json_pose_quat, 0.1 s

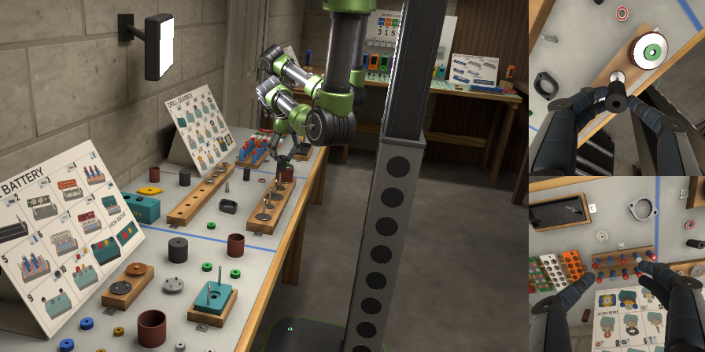R 364 -421 209, 0 0 -100, 5 100 0, 60, tips 0 -39 145, 12 38 147, -12 38 147. L 240 -75 144, 2 1 -100, -79 -61 -3, 23, tips 0 21 145, 12 -19 146, -12 -19 147. Base. Camera -20 1389 648, 20 -91 -36, -97 -24 8
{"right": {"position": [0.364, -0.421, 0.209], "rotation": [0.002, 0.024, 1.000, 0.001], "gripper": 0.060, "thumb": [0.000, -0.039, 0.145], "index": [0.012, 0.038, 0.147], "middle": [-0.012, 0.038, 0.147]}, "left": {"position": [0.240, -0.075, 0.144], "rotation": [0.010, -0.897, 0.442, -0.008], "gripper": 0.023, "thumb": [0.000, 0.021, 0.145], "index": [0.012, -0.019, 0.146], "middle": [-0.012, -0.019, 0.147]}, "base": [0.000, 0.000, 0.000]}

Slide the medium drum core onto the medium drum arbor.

{"right": {"rotation": [0.003, 0.024, 1.000, 0.000], "thumb": [0.000, -0.039, 0.146]}, "left": {"position": [0.239, -0.075, 0.125], "rotation": [0.011, -0.897, 0.442, -0.009], "gripper": 0.008, "thumb": [0.000, 0.009, 0.142], "index": [0.012, -0.010, 0.142], "middle": [-0.012, -0.007, 0.143]}}
